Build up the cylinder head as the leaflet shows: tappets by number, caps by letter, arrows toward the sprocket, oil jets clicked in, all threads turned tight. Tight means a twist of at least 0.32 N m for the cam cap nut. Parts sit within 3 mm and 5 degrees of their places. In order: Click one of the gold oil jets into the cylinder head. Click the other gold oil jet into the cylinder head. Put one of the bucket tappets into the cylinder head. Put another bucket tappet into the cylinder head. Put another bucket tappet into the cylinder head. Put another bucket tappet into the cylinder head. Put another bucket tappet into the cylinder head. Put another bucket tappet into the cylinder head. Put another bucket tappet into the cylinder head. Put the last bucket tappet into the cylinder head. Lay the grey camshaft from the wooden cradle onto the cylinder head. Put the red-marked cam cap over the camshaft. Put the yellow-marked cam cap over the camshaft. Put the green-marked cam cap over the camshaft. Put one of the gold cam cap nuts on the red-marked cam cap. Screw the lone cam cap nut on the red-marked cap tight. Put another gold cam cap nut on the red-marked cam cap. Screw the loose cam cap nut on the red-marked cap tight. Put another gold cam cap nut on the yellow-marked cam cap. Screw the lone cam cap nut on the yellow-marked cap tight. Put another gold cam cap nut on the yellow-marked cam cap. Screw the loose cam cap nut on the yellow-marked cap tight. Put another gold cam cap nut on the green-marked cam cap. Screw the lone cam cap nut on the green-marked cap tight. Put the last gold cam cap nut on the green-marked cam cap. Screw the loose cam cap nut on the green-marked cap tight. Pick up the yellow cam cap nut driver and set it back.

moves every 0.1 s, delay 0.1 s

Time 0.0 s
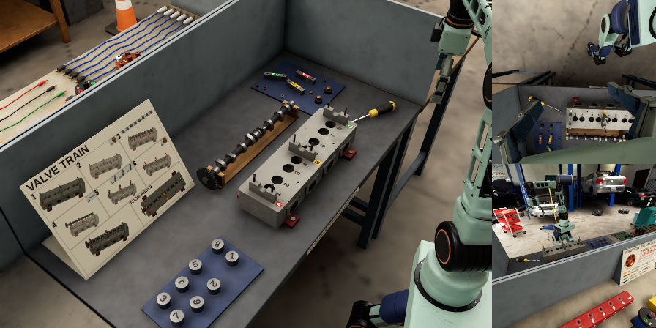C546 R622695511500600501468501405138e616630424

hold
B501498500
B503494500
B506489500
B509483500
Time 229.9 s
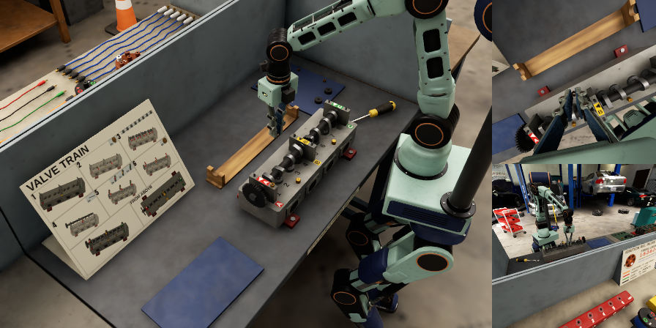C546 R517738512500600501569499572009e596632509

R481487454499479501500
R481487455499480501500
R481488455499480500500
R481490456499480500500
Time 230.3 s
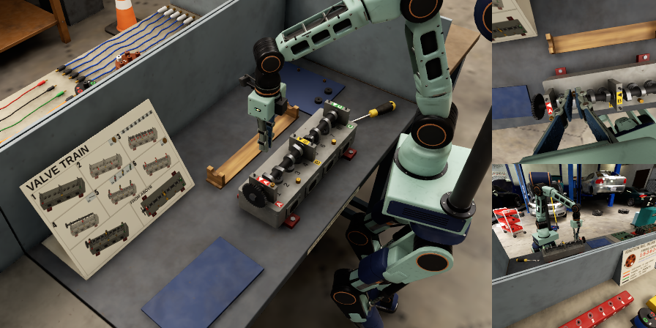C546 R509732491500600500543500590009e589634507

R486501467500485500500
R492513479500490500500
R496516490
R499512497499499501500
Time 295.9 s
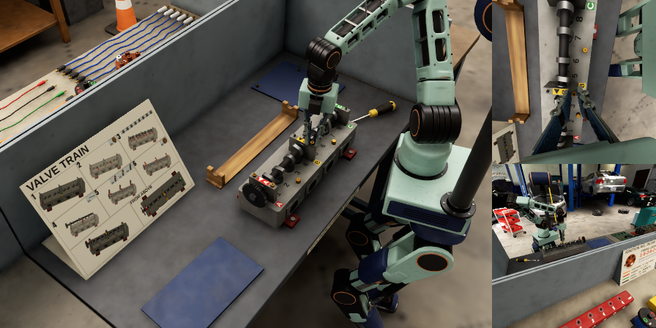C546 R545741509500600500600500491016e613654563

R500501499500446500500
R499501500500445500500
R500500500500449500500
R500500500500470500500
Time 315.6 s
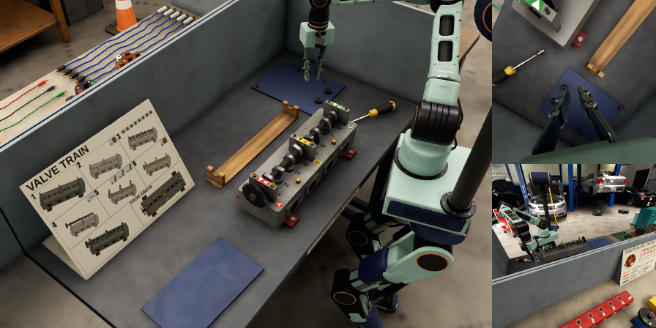C546 R554748601500600499407500464021e637668574

R523511544501473500500e511523512
R523511544501473500500e509524511
R522513543501473501500e507523510
R519520538501476501500e505523510
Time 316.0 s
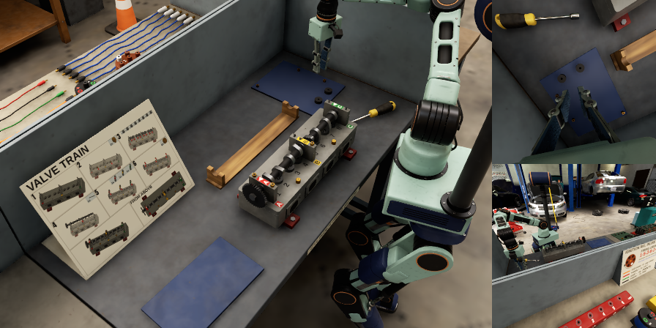C546 R564753621500600499429499430021e641679579

R517527533501479500500e502524510
R510531520501487500500e502521508
R504530508502494500500e503516505
R501522502
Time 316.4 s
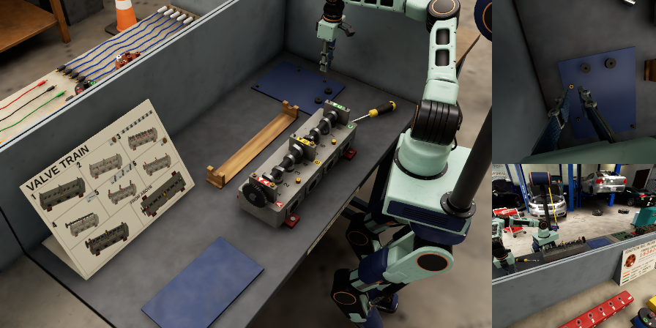C546 R570767633500600499449499414021e642689583

R500512500
R499505500
hold
hold
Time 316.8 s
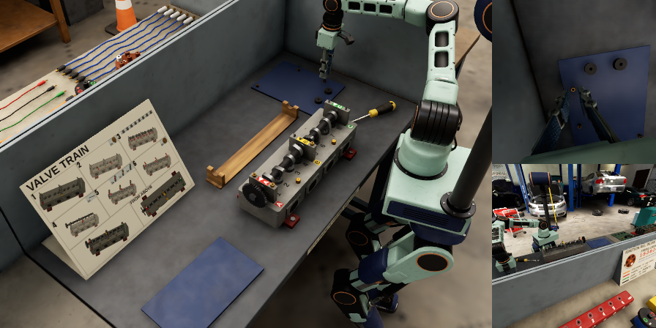C546 R570770633500600500450500414021e642690583

hold
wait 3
R501507500
R503513500499501500500
R503514500
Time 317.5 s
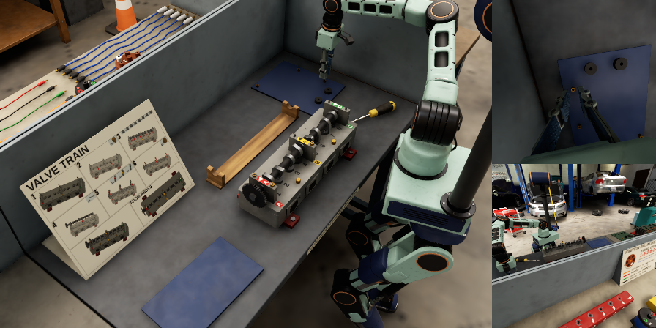C546 R570772633500600500449500414021e642691584

R502510500500501500500
R501505500
hold
hold
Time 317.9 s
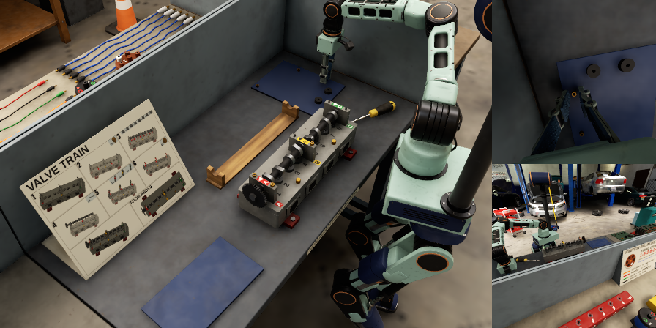C546 R571776633500600500448500414021e643692584

R500500500500500500479
hold
hold
hold
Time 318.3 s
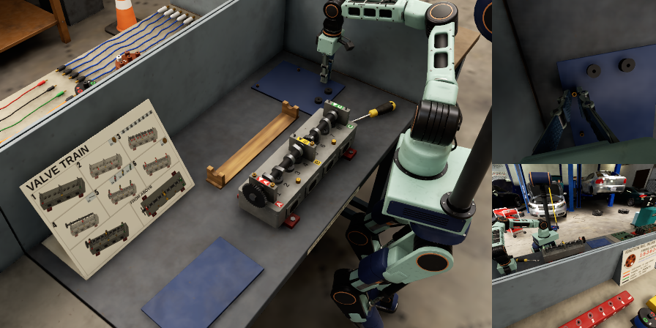C546 R571776633500600500448500414009e643692584

hold
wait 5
R499501500
hold
hold
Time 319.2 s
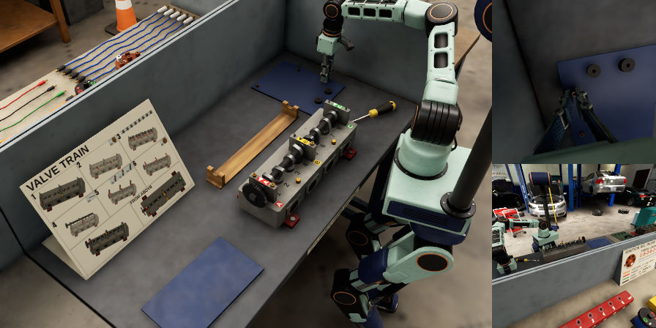C546 R571776633500600500448500414009e642692584

R499492499
R498482497500497500500e502493497
R495475485500488500500e505489495
R491474472500479500500e506486494
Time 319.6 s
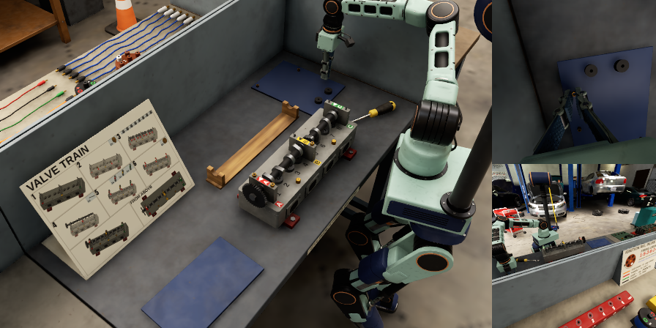C546 R569768628500600500460500409009e643689583

R488478463500472500500e506487494
R486483460499469500500e504490495
R485485458499467500500e503493496
R485485458499467500500e501494497
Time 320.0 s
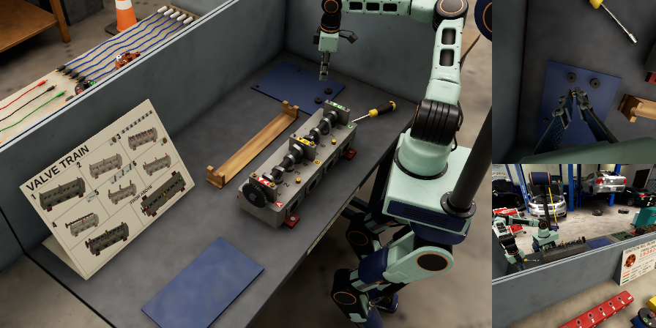C546 R564761613500600501500501400009e646683580

R485486458499468500500e499495498
R485486458499468500500e497496499
R485486458499467500500e495497500
R485485458499467500500e493497501
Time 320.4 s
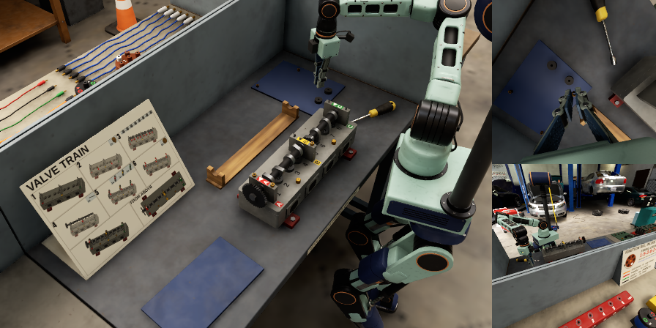C546 R557754591500600501554501416009e645681579

R485485459499468500500e491498502
R486486459499468500500e488498502
R485486458499468500500e486499503
R485485458500468500500e483500504
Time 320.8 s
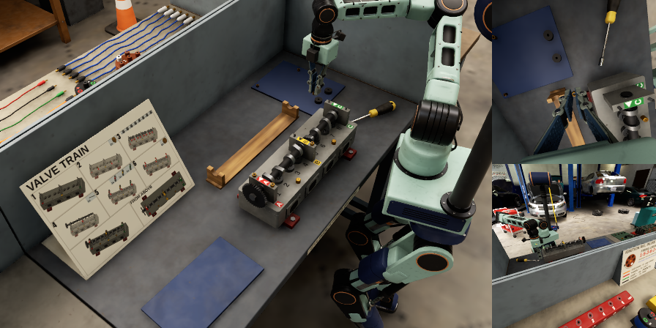C546 R552748575500600501584500446009e640680580

R485486458499468500500
R485486459499468500500
R485486459499468500500
R486486458500468500500e472501503
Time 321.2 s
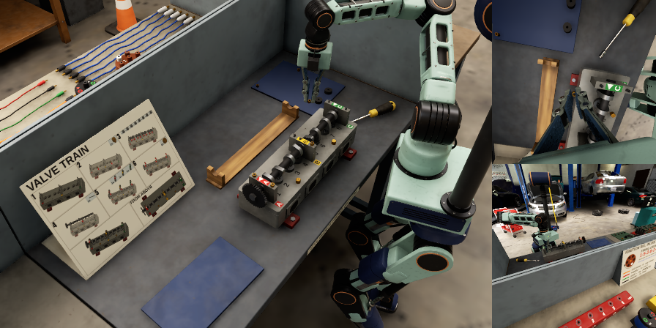C546 R546741556500600501600500493009e630679581

R485486458500468500500e469502503
R485486459499468500500e466501501
R485486459499467500500e464500499
R485486459499468500500e463499497
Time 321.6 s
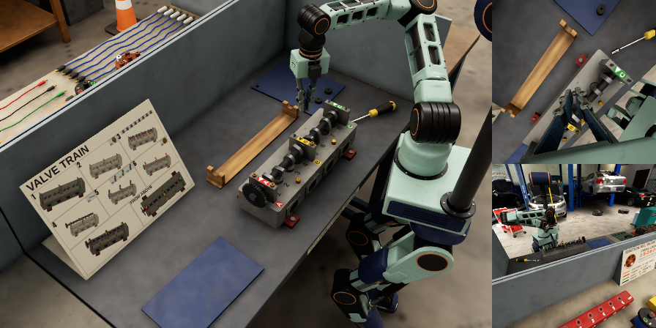C546 R540735537500600501591500542009e615679581

R485486458499468500500e461498494
R486488460500469500500e466492490
R490500470500477500500e478489489
R493512479499485500500e486496494
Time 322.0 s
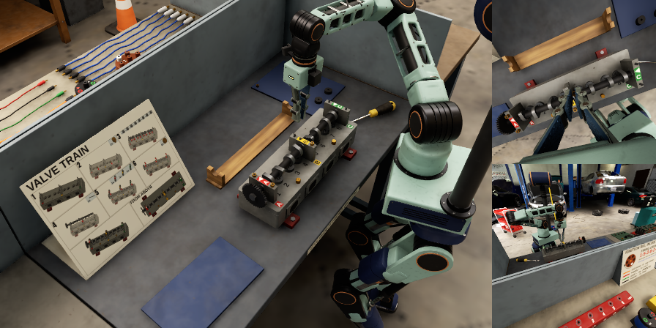C546 R535731520500600501564499577009e601675576

R496516491499492500500
R499513498
hold
hold
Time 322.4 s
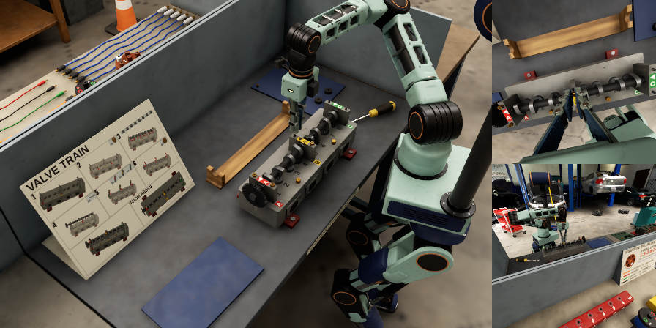C546 R534736518500600500558500581009e599676576

R500500500
hold
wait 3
Re506491497
Re514472488
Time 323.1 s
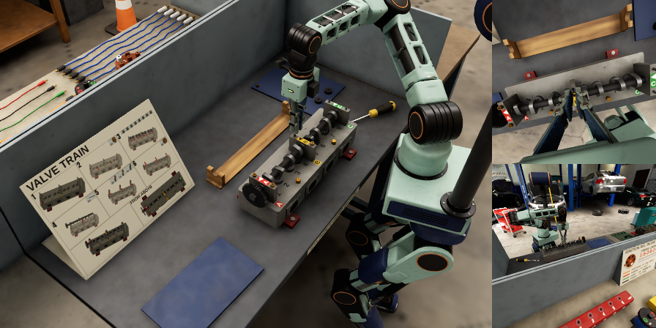C546 R534737518500600500559500581009e599676576

Re520458479
Re519459476
R500500500e518461473
Re516463470
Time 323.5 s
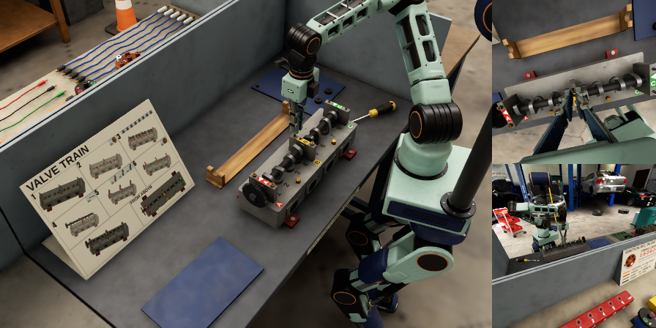C546 R534737518500600501559499581009e607658565

Re514466468
Re511468466
Re509471465
Re507473463
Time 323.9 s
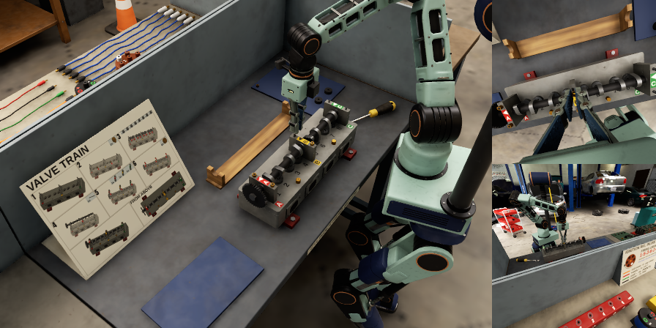C546 R534737518500600501558499581009e612644551

R500500500e506476461
Re504479461
R500500500499500500500e502481460
Re500484461
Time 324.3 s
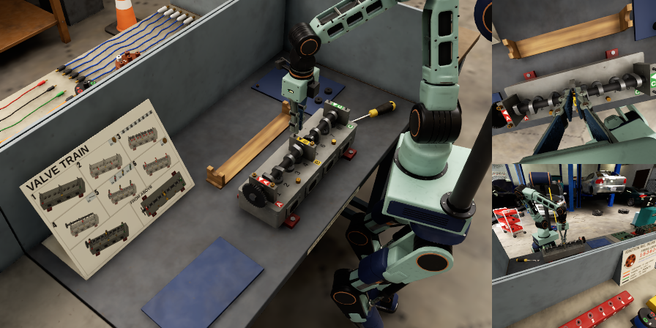C546 R534737518500600500558500581009e614634533

Re499487462
Re497490464
Re497492467
R500500500e496494471
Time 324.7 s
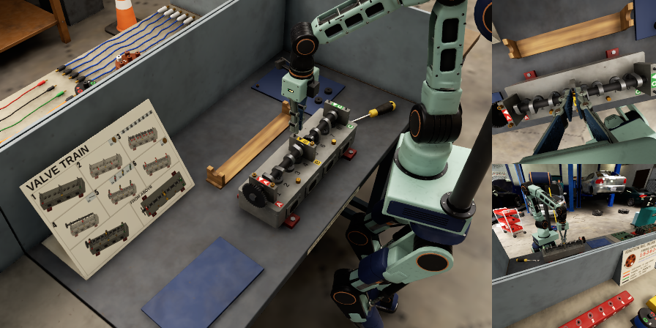C546 R534737518500600500558500581009e613629518

Re496496477
Re497498482
Re498499486
Re498499489
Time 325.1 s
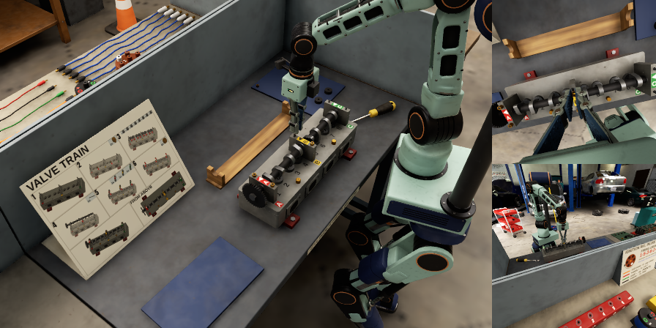C546 R534736518500600500558500581009e612628509

R500501500
Re498499494
hold
hold
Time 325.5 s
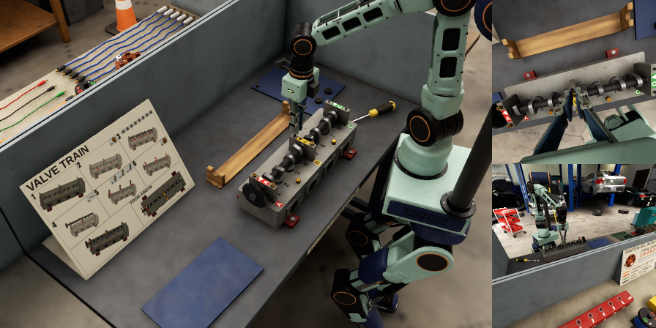C546 R534737518500600500558500581008e611628506

hold
R500501500
R500502500
R500502500
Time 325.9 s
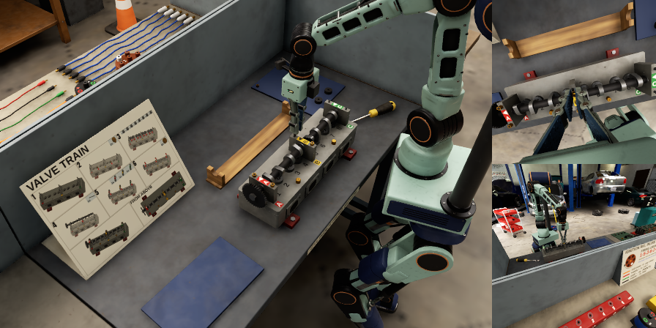C546 R534737518500600500558500581008e611628507

hold
hold
R498503499
R497506499
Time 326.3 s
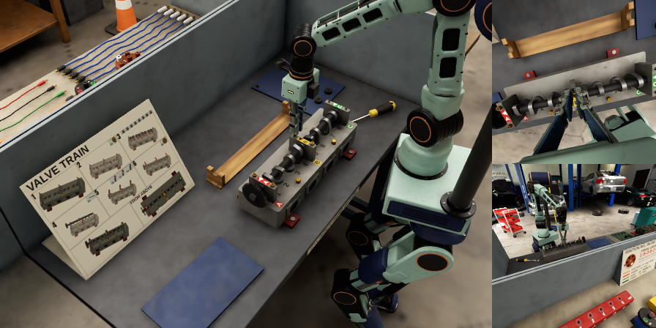C546 R533738518500600500558500581008e611628507

R497507500500501500500
R499506500
R499508500
R499509500
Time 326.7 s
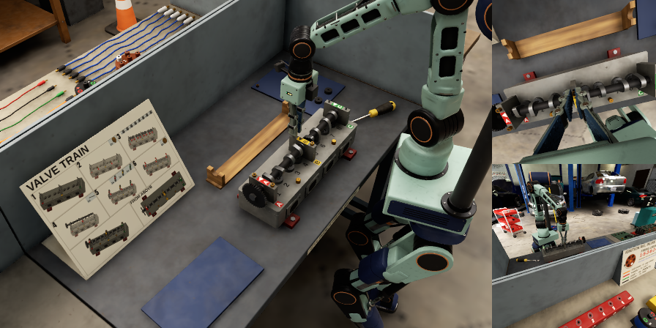C546 R533739518500600500559500581008e610628509

hold
hold
hold
R498506501
R497503501
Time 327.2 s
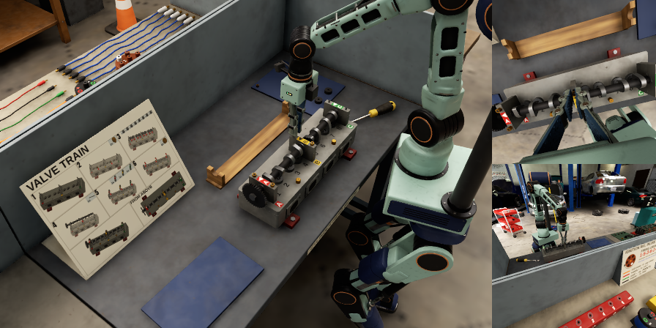C546 R533739518500600500559500581008e610628509

R496503501
R498503499
hold
R499499497
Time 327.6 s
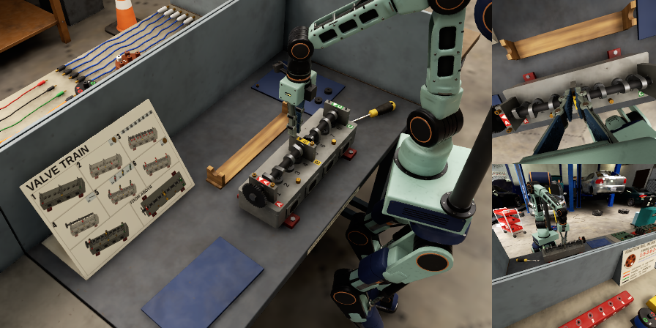C546 R533739518500600500559500581008e609629510

hold
hold
R499500499
R500501500
R500501501
